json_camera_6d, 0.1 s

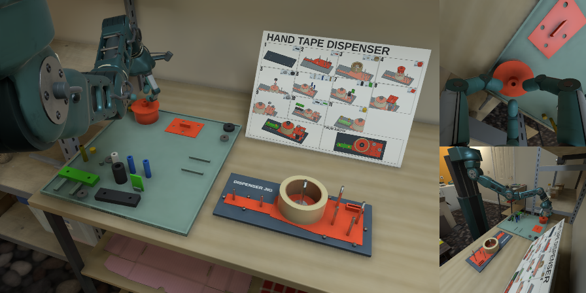R -230 -146 1030, 1 78 63, -18 62 -76, 37, tips 0 -27 137, 23 13 136, -23 13 136. Base. Camera 614, -1 -78 -63
{"arm": {"position": [-0.230, -0.146, 1.030], "rotation": [0.984, 0.104, -0.145, -0.179, 0.621, -0.763], "gripper": 0.037, "thumb": [0.000, -0.027, 0.137], "index": [0.023, 0.013, 0.136], "middle": [-0.023, 0.013, 0.136]}, "base": [0.000, 0.000, 0.000]}

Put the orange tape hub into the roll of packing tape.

{"arm": {"position": [-0.229, -0.136, 1.035], "rotation": [0.984, 0.104, -0.146, -0.179, 0.621, -0.763], "gripper": 0.038, "thumb": [0.000, -0.027, 0.137], "index": [0.023, 0.014, 0.136], "middle": [-0.023, 0.014, 0.136]}, "base": [0.000, 0.000, 0.000]}
